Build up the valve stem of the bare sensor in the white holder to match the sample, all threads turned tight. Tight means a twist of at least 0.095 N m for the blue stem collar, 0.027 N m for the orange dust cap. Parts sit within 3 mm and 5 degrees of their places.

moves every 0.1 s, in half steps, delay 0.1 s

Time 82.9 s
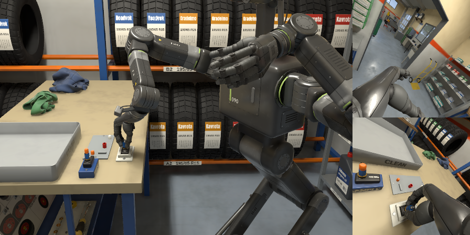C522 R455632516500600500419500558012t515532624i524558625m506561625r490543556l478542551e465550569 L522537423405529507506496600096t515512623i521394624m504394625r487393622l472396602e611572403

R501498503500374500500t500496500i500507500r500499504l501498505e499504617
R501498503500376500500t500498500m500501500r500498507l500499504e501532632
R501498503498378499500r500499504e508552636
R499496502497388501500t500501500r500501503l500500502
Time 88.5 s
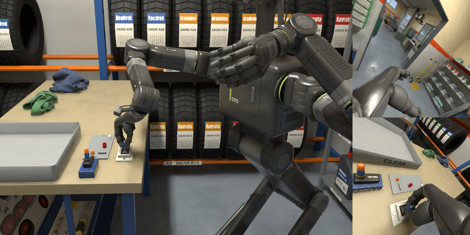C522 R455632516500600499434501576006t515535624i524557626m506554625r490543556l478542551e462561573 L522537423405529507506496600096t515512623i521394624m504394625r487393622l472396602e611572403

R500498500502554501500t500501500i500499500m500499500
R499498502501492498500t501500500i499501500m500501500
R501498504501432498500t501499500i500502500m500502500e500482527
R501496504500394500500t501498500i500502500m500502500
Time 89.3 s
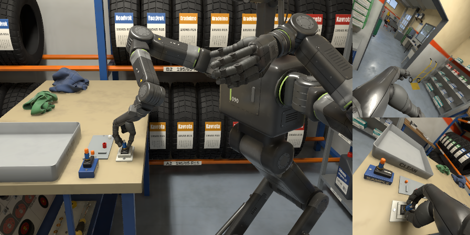C522 R455632516500600500404500526018t515529624i523563625m506561625r490542557l478541552e464550577 L522537423404529507506496600096t515512623i521394624m504394625r487393622l472396602e612572403

R501498504498378499500l501499503
R499498504498384499500r500500504
R497496503497392501500r500500502l500500502
R499498504500402500500r500500502e523504574
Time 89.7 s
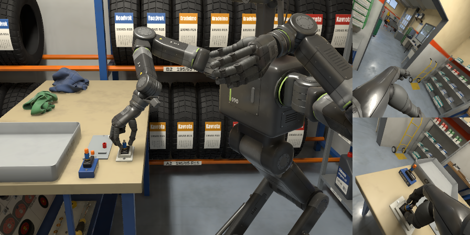C522 R455632517500600501416500446021t515529624i524565626m506565626r490541563l478540556e466554601 L522537424405529507506496600096t515512623i521394624m504394625r487393622l472396602e611573403

R499498502500418500500
R498498499498430499500r500500502l500500501
R497500501498440499500r500499501e508490509
R495498503498444499500l501500501e504500508
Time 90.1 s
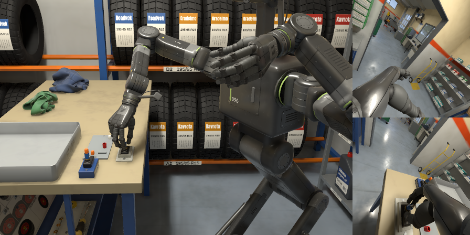C522 R455632517500600501457500410021t515529624i524565626m506565626r490541566l478540558e470554611 L522537424404529507506496600096t515512623i521394624m504394625r487393622l472396602e612572403

R496496501500442500500e498528514
R500498500500440500500e491560514
R500498500500436500500l500499501e487570507
R499500502500434500500e489568496
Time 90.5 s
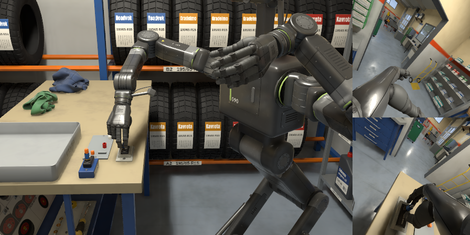C522 R455632517500600501496500400021t515529624i524565626m506565626r490540566l479540559e470559613 L522537424405529507506496600096t515512623i521394624m504394625r487393622l472396602e612572403

R499500502500424500500e484574483
R499500502500404500500
R500500500500388500500
R501496496500380500500
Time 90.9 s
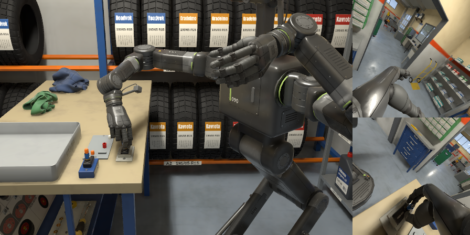C522 R455632517500600500553501415021t515529624i524565626m506565626r490540566l478539559e466572609 L522536424405529507506496600096t515512623i521394624m504394625r487393622l472396602e611572403

R501498496500378500500
R501498498500374500500e479502378
R500498500502376501500t500504501i500494500m501494500
R500496500501376503500e496484392
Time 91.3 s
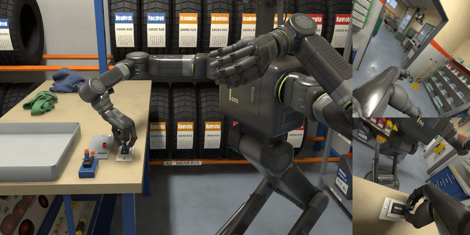C522 R455632517500600499599499484021t515529624i524565626m506564626r490540566l478539560e461576589 L522537423405529507506496600096t515512623i521394624m504394625r487393622l472396602e611572403

R500498500503398503500t500504500i500494499m500494499
R500498500503442503500t500506500i500494500m500494500
Rt500506500i500495500m500494500
R499498504t500500499i500495500m500500499
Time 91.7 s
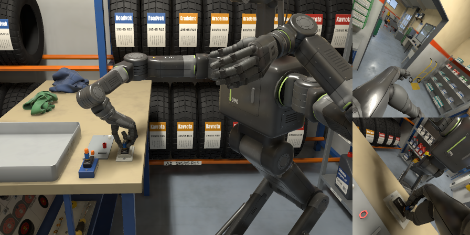C522 R455632516501600500592500540009t515533625i524557626m507557626r490540566l478539560e461574573 L522537423405529507506496600096t515512623i521394624m504394625r487393622l472396602e611573403

Rt500505498i500498499m499497498
Rt501510497i499497499m499495498r500501499l500500499
Rt501513496i499497498m500494498r500500497l501500497
Rt501510497m500495498 Lt503498501i500498499
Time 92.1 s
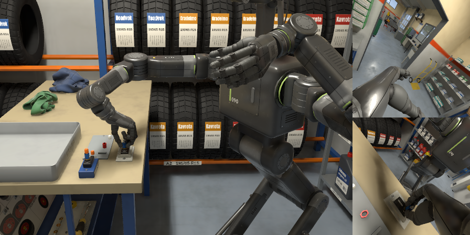C522 R455632516500600500592500540007t515534624i524556626m506557626r490540565l478539559e461574572 L522537423405529507506496600096t515512623i521394624m504394625r487393622l472396602e611573403

Ri499496498r500500497l501501497 Lt530479502i501490496m500493499r500498499
Rt500508498r500500497l501501498 Lt555449491i503474485m500482496r499488496l498496498
Rr500500497l500500498 Lt554422471i505467477m500469489r497480491l494491493
Rr500500497l500500498 Lt519413454i505473478m500464480r496469480l490485487
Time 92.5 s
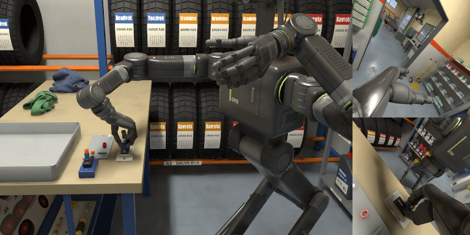C522 R455632516500600500592500540006t516535624i524556625m506556626r490540561l479540555e461574572 L522537423405529507506496600085t561479621i523378616m504380623r487385619l471394601e611573403

Lt488434461i503483483m501477485r496476483l491485485
Rr500501498l500501498 Li501493492m501488490r498487489
Lt490489494m500496496l497497496
Lt493500504i501507507m500514510r500507506l499498498
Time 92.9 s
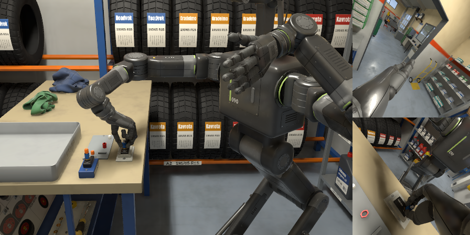C522 R455632516500600500592500540006t516535624i524556625m506556626r490540558l479540553e461574572 L522537423405529507506496600031t562400576i526359600m505350605r483358601l462380590e611573403

Rr500501499l500501499 Lt491509512i502515513m500571520r503549521l501519512
Lt484515515i502523516m501605486r506593500l510560510
Lt477518512i502518511m501586450r507591454l516579479
Rr499501499 Lt481510505i501510505m501537443r504550439l512557452
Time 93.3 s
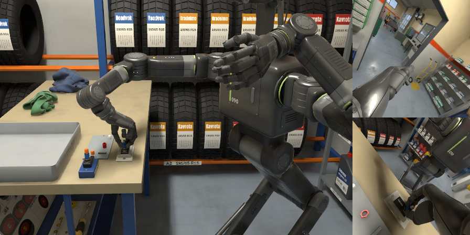C522 R455632516500600500592500540006t516535625i524556625m506556626r490541557l478541552e461574572 L522537423405529507506496600000t548411591i528382619m505443610r487435614l468425605e611573403

Lt490505500i501502500l508519457
Lt498503500i500501500l503500481
Lt498502501m500500497r500499496l501499495
L501498504t499501500
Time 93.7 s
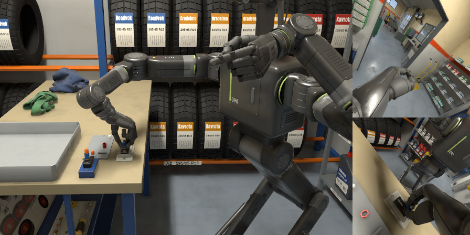C522 R455632516500600500592500540006t516535625i524556625m506556626r490542557l478542552e461574572 L522537423405529507506496600000t534419594i528392624m505460565r490463560l478463556e611573403

L495500509502504501500t500502501r500500499l500500499
L488506517506508500500t500502500i501497498
L478516529511514499500e492504500
L468524542517522499500i501496498e492506500
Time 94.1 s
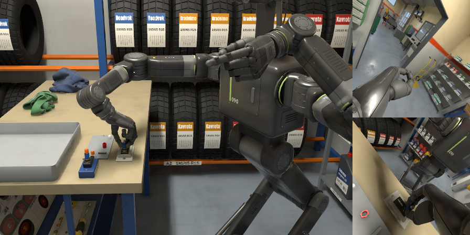C522 R455632516500600500592500540006t516535625i524556625m506556626r490542557l478542552e461574572 L520538425405529512510493599000t533422595i528394624m505460564r490462559l478463555e611573403

L459530557523530499500e487508500
L455536572532534499500e482512498
Rt499509498 L456540583540538498500e479512500
L457544598549542496500e475520499
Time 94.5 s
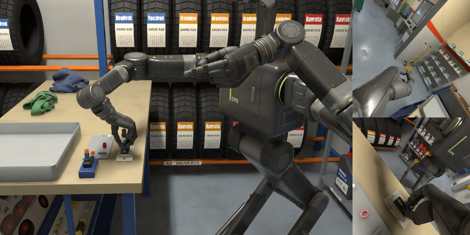C522 R455632516500600500592500540006t516535625i524556625m506556626r490542557l478542552e461574572 L512545438410525536530475592000t532422595i528394624m505460564r490462559l478463555e608575403

L462542608558546495500e477522499
L470538616568546492500e475526499
L480532619577546488500e472528502
L487522622586546485500e468534503
